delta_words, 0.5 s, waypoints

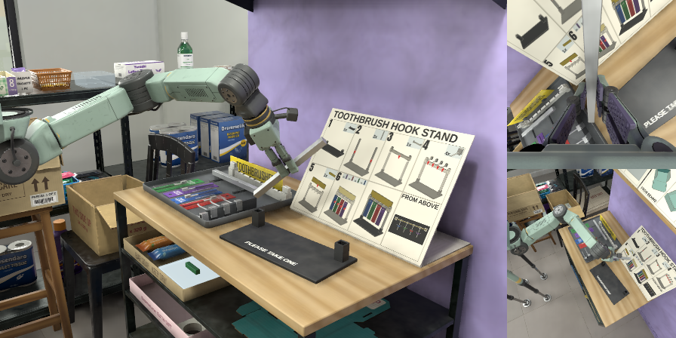R 80 345 1156, 46 83 33, -1 37 -93, 15. Base. Camera 1350, 0 29 96, 100 0 0

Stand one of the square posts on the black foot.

R right 58 up 26 near 112 tipnear 2 ccw 20 tipright 28 close 15 B500500500
